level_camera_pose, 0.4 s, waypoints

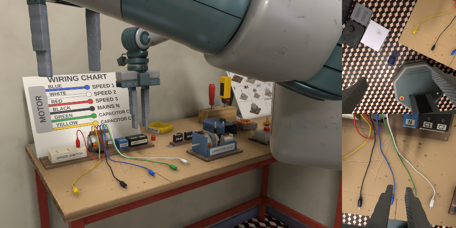R -97 238 898, 2 100 -4, 83 0 56, 25. L -192 41 581, 0 100 0, 38 0 92, 128. Base. Camera 1174, 0 22 97, 100 0 0
R476560474502600496583500556025 L452510395500600500538500592128 B500500500

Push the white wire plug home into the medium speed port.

R503570477531583453583500556025
